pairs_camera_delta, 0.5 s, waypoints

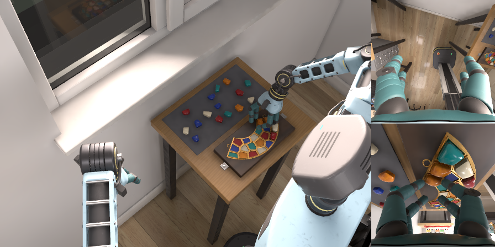R 267 -6 1526, -33 68 66, 65 67 -36, 31, tips 18 -24 131, 19 23 131, -19 18 130, -19 -18 130. L -174 179 1016, -2 49 87, 58 -71 41, 112, tips 19 66 131, 19 -66 131, -19 -66 131, -19 66 131. Base. Camera 1366, 2 -49 -87

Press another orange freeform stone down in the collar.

R: position x=-11 y=-19 z=-9 rotation rx=+0.2 ry=-0.3 rz=-0.5 grip=+1 thumb thumb_x=+0 thumb_y=-1 thumb_z=+0 index index_x=+0 index_y=+1 index_z=+0 middle middle_x=+0 middle_y=+5 middle_z=+1 ring ring_x=+0 ring_y=-5 ring_z=+1 | L: position x=-1 y=+0 z=+0 rotation rx=+0.1 ry=+0.0 rz=+0.0 | base forward=+0 left=+0 turn_left=+0.0
